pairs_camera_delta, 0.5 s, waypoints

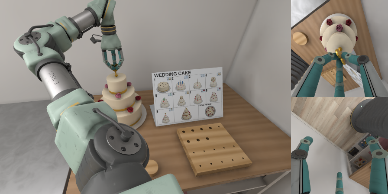R 461 379 -83, 0 80 60, -34 -57 75, 142, tips 0 -82 147, 71 41 147, -71 41 147. L -147 -147 665, 2 78 63, -18 -61 77, 7, tips 0 15 147, 8 -5 146, -8 -5 146. Base. Head 70 37. Camera 611, 0 -80 -60

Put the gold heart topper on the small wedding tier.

R: position x=+0 y=+0 z=+0 rotation rx=+0.1 ry=+0.0 rz=+0.0 | L: position x=-32 y=-25 z=-35 rotation rx=-0.1 ry=-1.4 rz=-0.9 grip=+71 thumb thumb_x=+0 thumb_y=+36 thumb_z=-1 index index_x=+34 index_y=-20 index_z=+0 middle middle_x=-34 middle_y=-19 middle_z=+0 | base forward=+0 left=+0 turn_left=+0.0 | head pan=-0.1 tilt=+0.0
